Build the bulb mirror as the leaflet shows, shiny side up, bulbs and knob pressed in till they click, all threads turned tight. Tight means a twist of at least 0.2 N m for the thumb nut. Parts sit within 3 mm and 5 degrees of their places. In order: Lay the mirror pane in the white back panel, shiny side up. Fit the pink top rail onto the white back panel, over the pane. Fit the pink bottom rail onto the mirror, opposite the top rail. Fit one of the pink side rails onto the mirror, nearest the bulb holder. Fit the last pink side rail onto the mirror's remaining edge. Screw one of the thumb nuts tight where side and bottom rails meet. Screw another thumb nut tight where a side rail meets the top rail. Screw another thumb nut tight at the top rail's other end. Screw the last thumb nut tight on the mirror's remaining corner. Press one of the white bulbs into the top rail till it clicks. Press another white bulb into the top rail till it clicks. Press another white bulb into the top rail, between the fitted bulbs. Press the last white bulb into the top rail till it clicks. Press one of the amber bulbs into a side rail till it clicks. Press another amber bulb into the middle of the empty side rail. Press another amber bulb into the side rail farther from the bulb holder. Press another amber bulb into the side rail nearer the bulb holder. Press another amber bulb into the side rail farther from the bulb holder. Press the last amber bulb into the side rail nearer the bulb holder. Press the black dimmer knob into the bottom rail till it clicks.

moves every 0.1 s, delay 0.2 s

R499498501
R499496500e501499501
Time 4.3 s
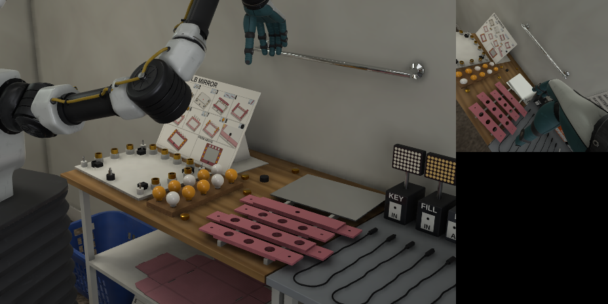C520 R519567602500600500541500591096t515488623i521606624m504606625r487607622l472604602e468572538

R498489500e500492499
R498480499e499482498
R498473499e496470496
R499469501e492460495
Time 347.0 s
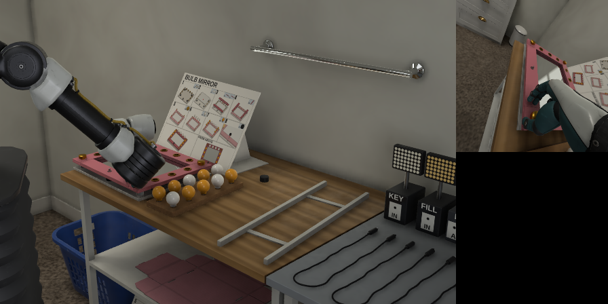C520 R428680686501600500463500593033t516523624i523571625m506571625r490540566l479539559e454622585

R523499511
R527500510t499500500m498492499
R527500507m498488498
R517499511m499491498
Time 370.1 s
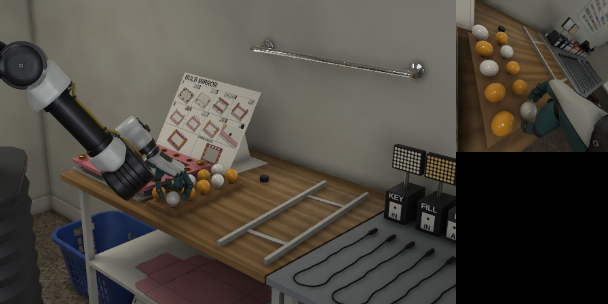C520 R461681665500600500600500497049t515515624i524578625m506579625r490540566l479539560e443633585

Rt500506500i500495500m500495500
hold
hold
Rt500504500i500495500m500495500
Rt500503500m500495500
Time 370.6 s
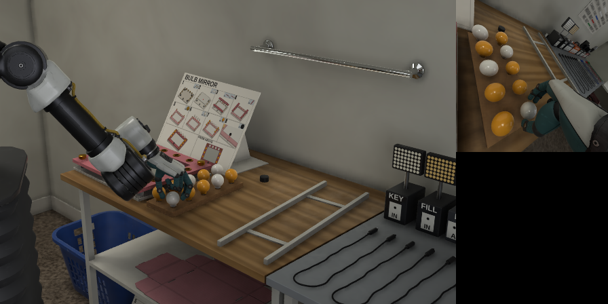C520 R461681665500600500600500497041t515518624i524575625m506575625r490540566l479539560e443633584

Rt500503500i500495500
Rt500504500i500495500m500495500
Rt500499500i500495500m499500500
Rt500506499i500497499m500497499
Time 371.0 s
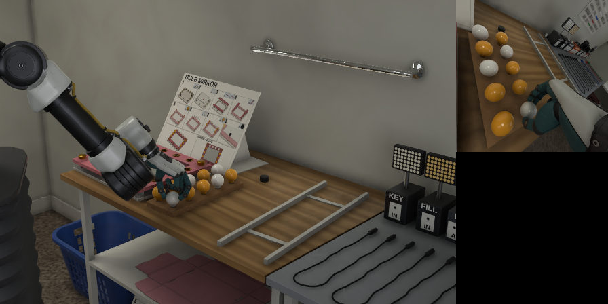C520 R461681665500600500600500497033t515522624i524569625m506570625r490540566l479539560e443633584

Rt502522494i499491497m500491496r500500497l500500498
Rt504537487i498485495m500484494
Rt504539484i497482494m499482493r500500497l501500497
Rt504538484i497480494m499480492r500500497l501501497
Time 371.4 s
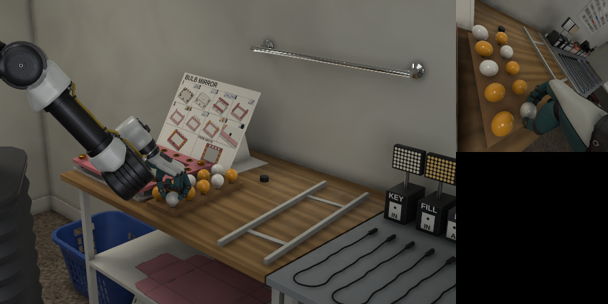C520 R461681665500600500600500497030t515523624i524568625m506568625r490540566l479539559e443633584

Ri497480493m499479491r500500497
Ri498479493r500500497l500500498
Rr500500497l500500498
hold
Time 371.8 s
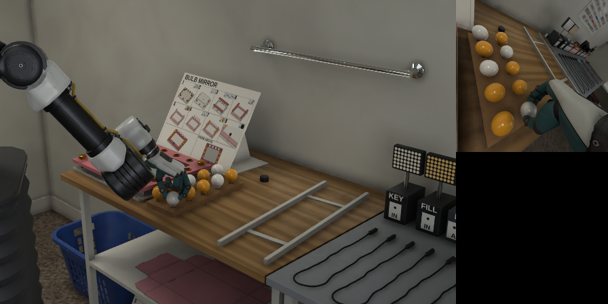C520 R461681665500600500600500497027t515526624i524568625m506569625r490540562l479540556e443633584

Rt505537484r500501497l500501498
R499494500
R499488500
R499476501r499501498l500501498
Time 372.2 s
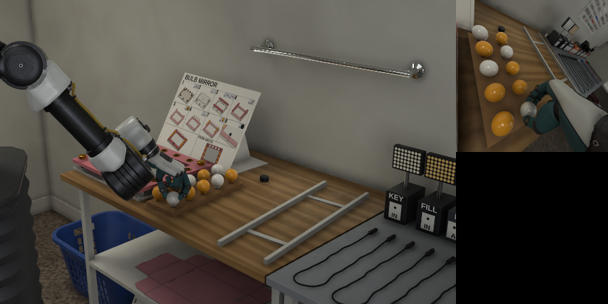C520 R461681665500600500600500497027t515526624i525567625m507569625r490540559l479540553e443633584

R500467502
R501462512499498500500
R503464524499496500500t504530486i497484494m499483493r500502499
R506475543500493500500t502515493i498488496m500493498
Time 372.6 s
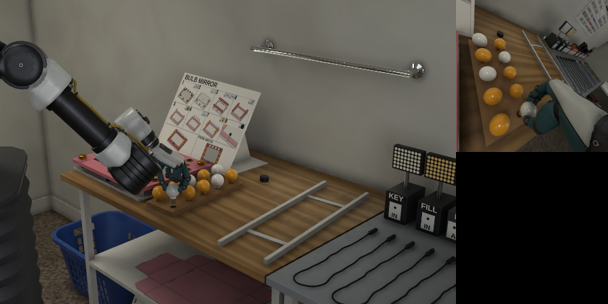C520 R462671666500600500600500497000t517548617i523555622m506554620r490542556l478542551e450626587

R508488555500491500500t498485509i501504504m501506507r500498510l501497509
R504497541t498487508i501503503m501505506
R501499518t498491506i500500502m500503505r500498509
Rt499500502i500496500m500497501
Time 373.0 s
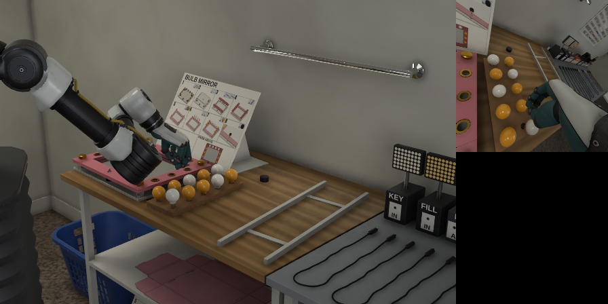C520 R464663683499600500600501506000t517546620i524557625m506553622r490541560l479539555e441629602

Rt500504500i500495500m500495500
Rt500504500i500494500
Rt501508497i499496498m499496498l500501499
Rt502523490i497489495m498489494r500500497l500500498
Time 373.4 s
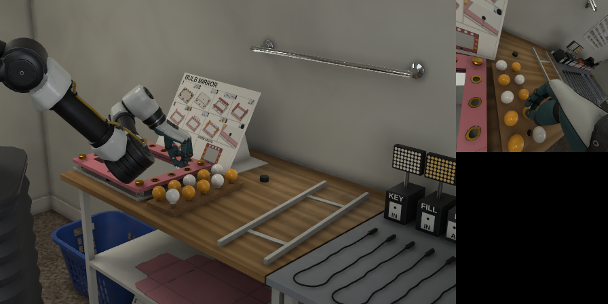C520 R465663685500600500600500507000t515541624i524555625m507553625r490540566l479539560e441630603

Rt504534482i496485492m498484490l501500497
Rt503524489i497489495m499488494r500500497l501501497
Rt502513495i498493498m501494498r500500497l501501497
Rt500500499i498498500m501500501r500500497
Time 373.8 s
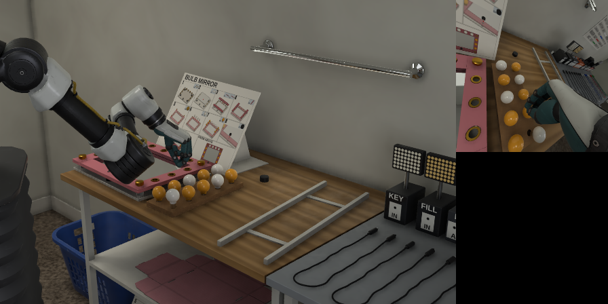C520 R464663685500600500600500507000t516549622i525551624m505548623r490540563l479539558e441630603

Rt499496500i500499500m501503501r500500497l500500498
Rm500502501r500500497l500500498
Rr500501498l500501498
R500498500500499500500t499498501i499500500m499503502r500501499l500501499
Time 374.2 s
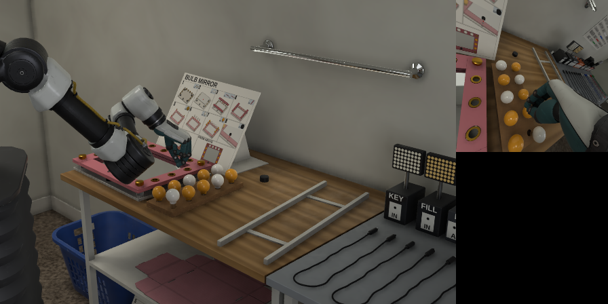C520 R465663684500600500600500507000t516547622i525553626m506548624r490540561l479540555e441630603

R501498501500495500500t499488502i501507501m500512503r500500502l500500501
R504498504500489500500t499474503i501519502m500524503
R508498507500481500500t498468501i500524500m500528502r500499506l500499505
R511498510500473500500t499477500i499519499m500521499
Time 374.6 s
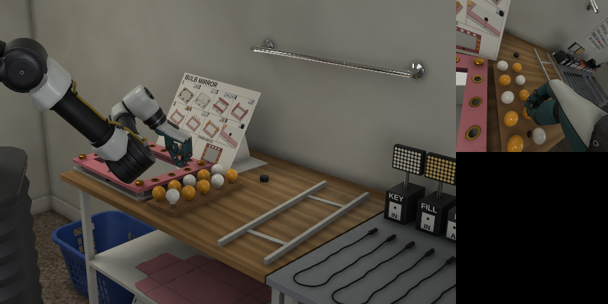C520 R465663685500600500599500511000t516541623i525557626m505554626r490540560l479540554e441629602

R512498511500469500500i499511499l500499504
R512498511500467500500i499504499m501504499r500500502l500500502
R512498510501466500500
R511498509501466500500t501500500
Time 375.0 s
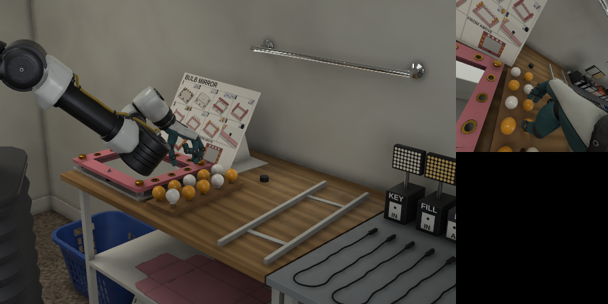C520 R470663689500600499589500546050t514514624i525579626m505579626r490540565l478539559e451622597

R510498508501466501500t501501501i500499500m501499500
R509498507500467501500
R508498506500466500500
R507499505500467500500
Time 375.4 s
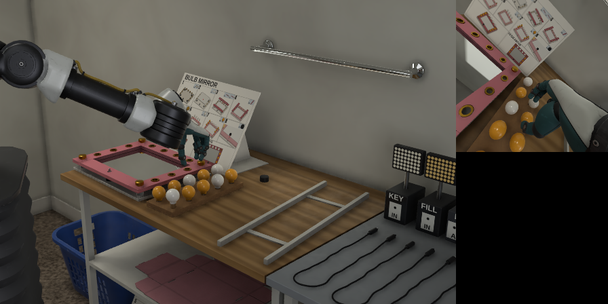C520 R475663693500600499553500585050t515514625i524579626m507579626r490540566l478539559e467600592

R506498503501469501500
R505498502501471501500
R504497500500473500500
R502498498500474500500
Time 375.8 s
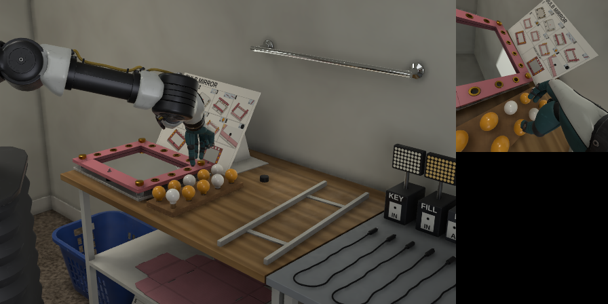C520 R477664695500600499517501598049t515515625i524578626m507579626r490540566l478539559e470589594

R501497496500475500500
R499498494500474500500
R498498493500472500500
R495498491500470500500
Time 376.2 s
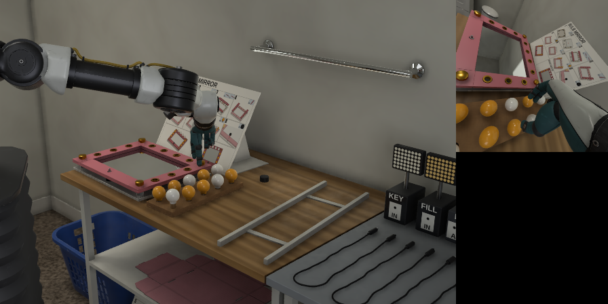C520 R479663694500600500482500598049t515515625i524578626m507579626r490540566l478539559e471586596

R493497489500468501500
R491498484500466501500
R489498480500465500500
R486498476500466500500
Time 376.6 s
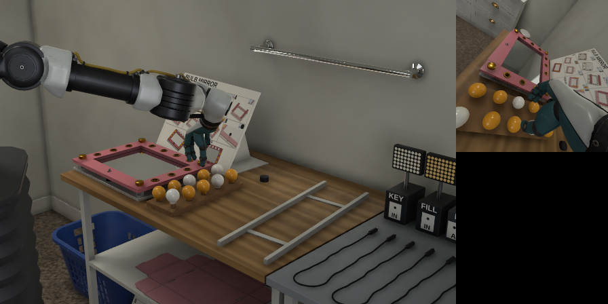C520 R478663691500600500444500583049t515515625i524578626m507579626r490540566l478539559e468591599

R484498473500467500500
R483498470500467500500
R482498468500466499500
R481498468499466499500
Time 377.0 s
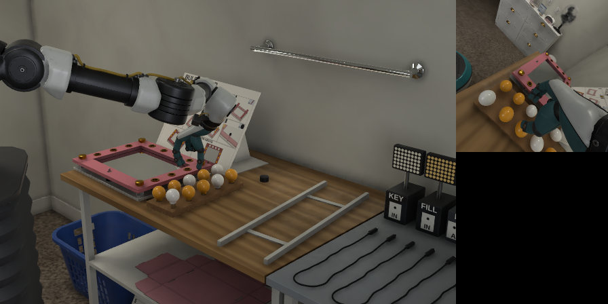C520 R473663682500600501412500548049t515515625i524578626m507579626r490540566l478539559e467593602

R481499468499467500500
R483500471499470500500
R485500473499473500500
R488501480499479499500
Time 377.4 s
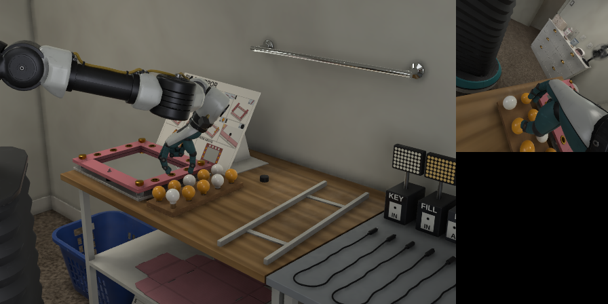C520 R465664670500600501400500504049t515515625i524578626m507579626r490540566l478539559e468591600

R492502487500487500500
R495502493500493500500
hold
hold
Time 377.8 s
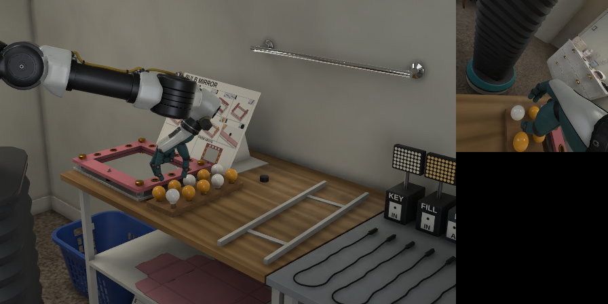C520 R462665663500600500402500478049t515515625i524578626m507579626r490540566l478539559e469590599

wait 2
R499498498
hold
R499498498
hold
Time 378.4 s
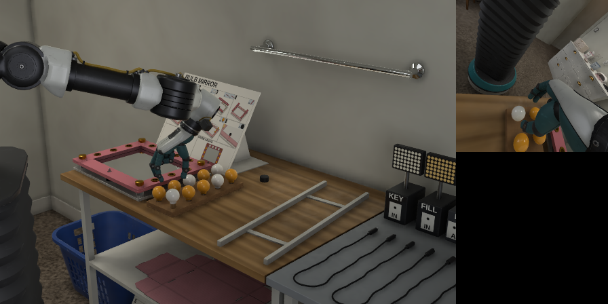C520 R462665663500600500403500477049t515515625i524578626m507579626r490540566l478539559e469590599

hold
hold
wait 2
R499515498
R499531498500501500500
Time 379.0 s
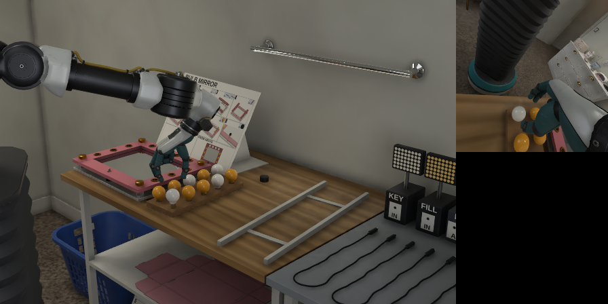C520 R462665662500600500403500477049t515515625i524578626m507579626r490540566l478539559e469590599

R497533498
R498522500
R498510500
R498503499
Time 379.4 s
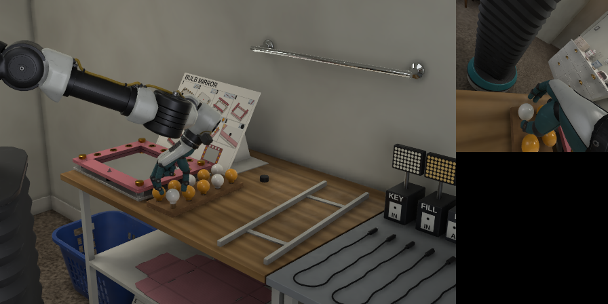C520 R462676662499600500402499478049t515515625i524578626m507579626r490540566l478539559e465601599

hold
hold
hold
hold
Rt500505500i500495500m500494500
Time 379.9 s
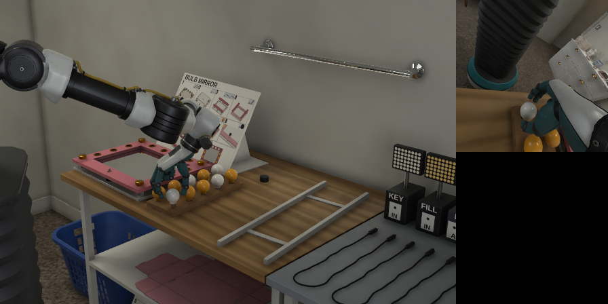C520 R461678662500600500402500478049t515515625i524578626m507579626r490540566l478539559e463604599

hold
Ri500494500m500494500
Rt500505500i500494500m500494500
Rt500505500i500494500m500494500
Rt500505500i500494500m500494500
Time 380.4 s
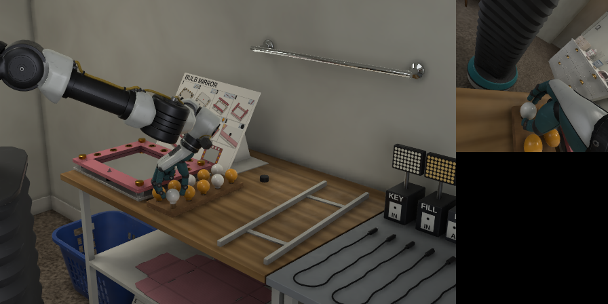C520 R461678662500600500402500478038t515519625i524573626m507572626r490540566l478539559e463604599

Rt500501500i500494500m500499500
Ri500497500
Rt501518496i499493498m499492497r500501499l501500499
Rt503533490i498487496m499485494r500500497l501500497
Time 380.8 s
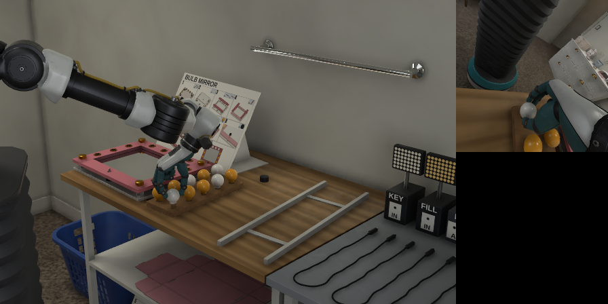C520 R461678662500600500402500478032t515521625i524567626m507569626r490540566l478539559e463604599

Rt503533489i498487495m499485494
Ri497485495m499484494r500500497
Rr500500497l500500498
Rr500500497l501500498
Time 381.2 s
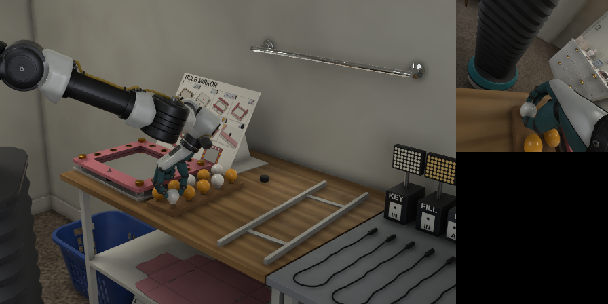C520 R461678662500600500402500478028t515524625i524566625m506568626r490540563l479539557e463604599

Rr500500497l501501498
Rr500500497l500501498
R499496499
R499491499r500501498l500500498
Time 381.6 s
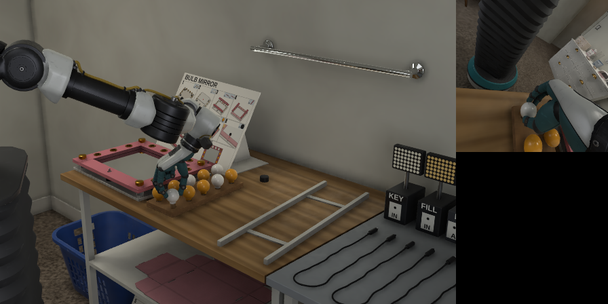C520 R461678662500600500402500478027t515524625i524566625m505568626r491540560l479540554e463604599

R500480501500501500500
R500468503500503500500r499501498l500501498
R501464510500509500500
R502470522500519500500t502531489i498484495m500483493r499501499
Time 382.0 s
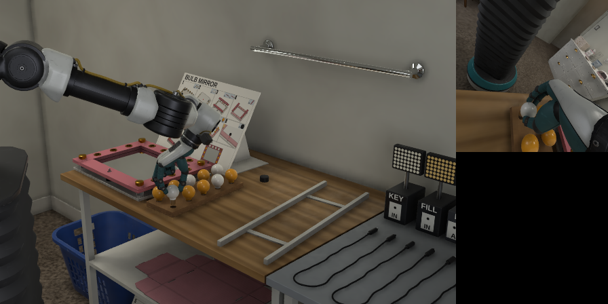C520 R462673662500600500402500479027t515525625i524566625m505568626r491541558l479540552e465600599

R503481533500528500500t503533487i498483494m500482492r500502499
R504490537500531500500
R504497537500531500500t503535486i497482494m500481492
R504499537500531500500t504538484i497480493m500479491
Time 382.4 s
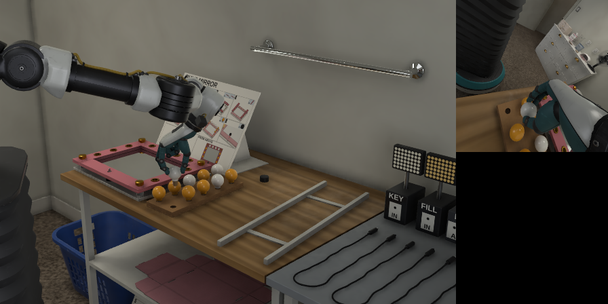C520 R463663672500600500400500507027t515525624i524566625m505568626r490542556l478541551e468592600

R504499537501532499500t504540483m500478490
R504499537501532499500
R504499538501532499500
R504499538500532500500
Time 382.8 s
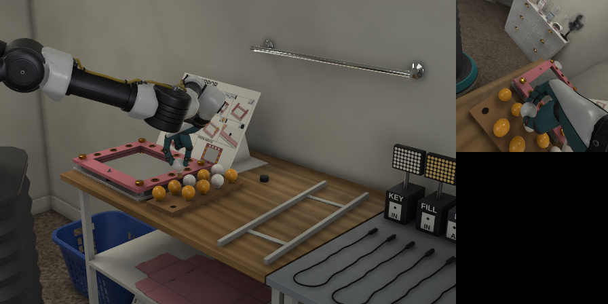C520 R465663687500600499413500548027t514525624i524565625m506568626r490542556l478541551e464598604

R504498535500529499500
R504499531501526499500
R502499523501520499500
R501499515501513499500
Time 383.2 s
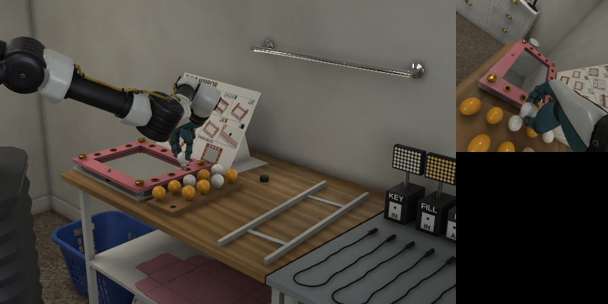C520 R467663704499600499443500582027t514525624i524565625m506568626r490542556l478541551e458607610

R500498508500507499500
R499499502500503499500
R499498499
Rt506540483
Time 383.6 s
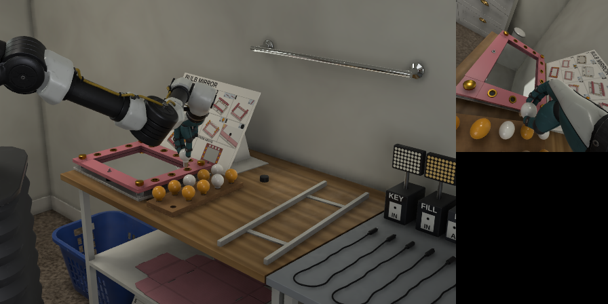C520 R468663708500600499454500589027t514525624i524565625m506568626r490542556l478541551e455609612

hold
hold
B504501500
B510502500
B517503500
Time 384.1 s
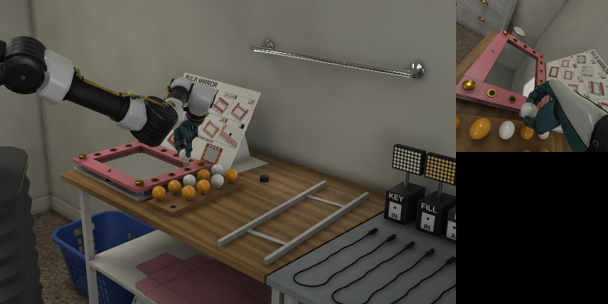C520 R468663708500600500454500589027t514525624i524565625m506568626r490542556l478541551e455609612

B523505501
Rt507540483i496480493 B530507501
B536508501
B541508501
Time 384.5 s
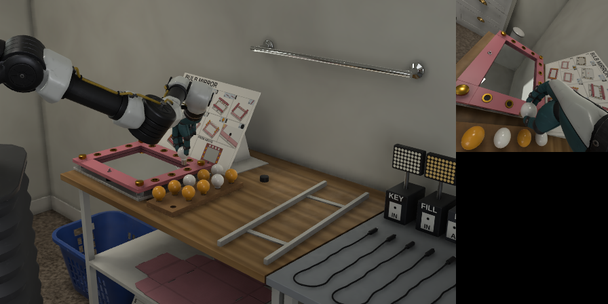C520 R465663713500600500454500589027t514525624i524565625m506568626r490542556l478541551e452609618

B545509501
B548510501
B550511501
B552511501
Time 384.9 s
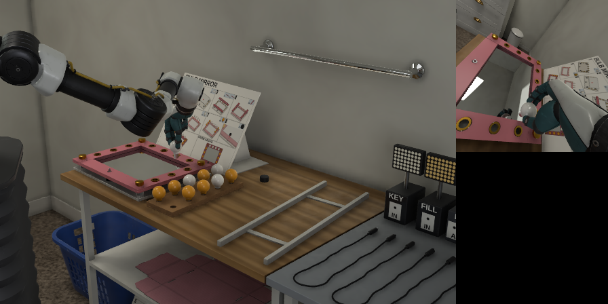C520 R458663730500600500454500589027t515525625i523566625m506567626r490542556l478541551e445609634

B552511501
B551511502
B550510502
B546509501
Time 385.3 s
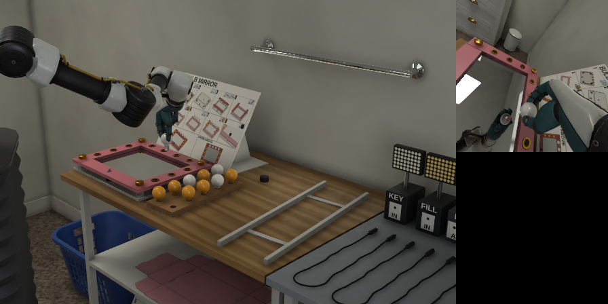C520 R448663750500600500454500589027t516525625i523566625m506567626r490542556l478541551e436609654

B542509501
B537508501
B532507501
Rt504540482i498479492 B526505500
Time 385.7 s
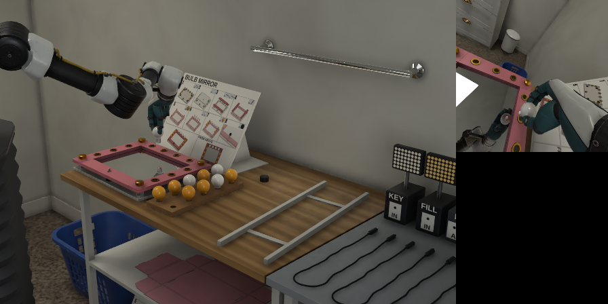C520 R439663770500600499453501588027t516525625i523566625m506567626r490542556l478541551e428609673

B519504500
B512502500
hold
hold
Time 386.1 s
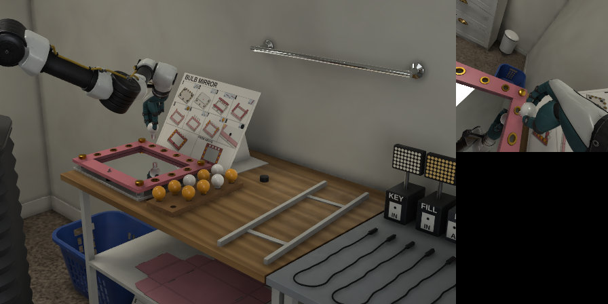C520 R434663781500600499453501588027t516525624i524565625m506567626r490542556l478541551e422609685

hold
hold
hold
hold
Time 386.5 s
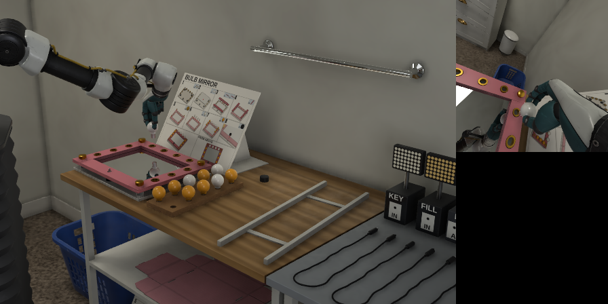C520 R434663781500600500453500588027t515525624i524565625m506568626r490542556l478541551e423609685

hold
R499498499
hold
hold
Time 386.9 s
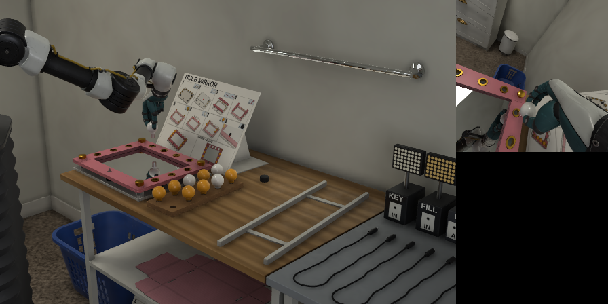C520 R434663781500600500453500588027t515525624i524565625m506568626r490542556l478541551e422609685

R497509503t503540483
R496519507
R495517506
hold
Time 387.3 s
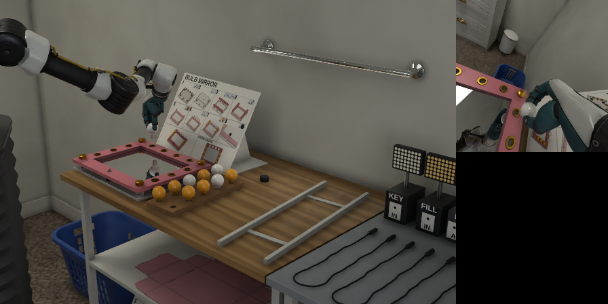C520 R434666782500600500453500588027t515525624i524565625m506568626r490542556l478541551e421610686

hold
hold
hold
hold
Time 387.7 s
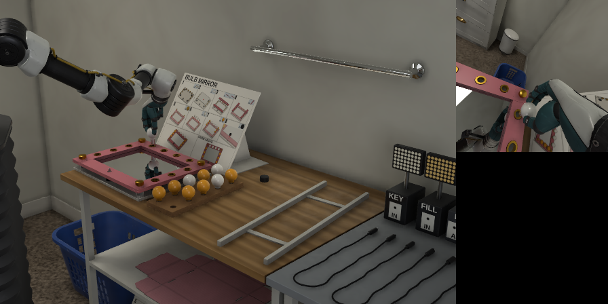C520 R433669783500600500453500588026t514525624i524565625m506568626r490542556l478541551e417612689

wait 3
R497501497501500500500
R496505496501500501500t506540483m499477489
R496506496
R498504498
